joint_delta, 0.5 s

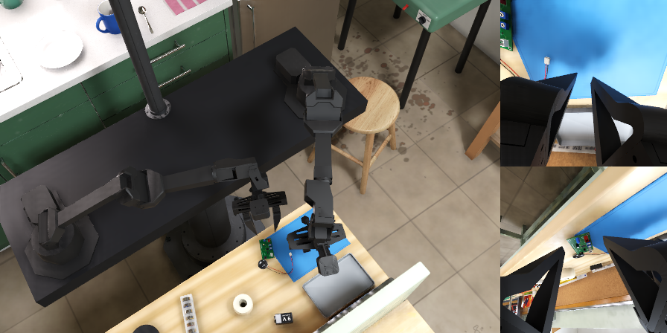R joints 69 59 32 -37 88 96, 385 40 38, 57 -19 -80, 41 91 8, 50. L joints 37 49 43 4 88 16, 500 115 37, -5 -6 -100, 35 93 -7, 19. Camera 821 -232 1362, -42 23 -88, 55 83 -4

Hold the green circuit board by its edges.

R495503495501503489500 L500501499500500499500
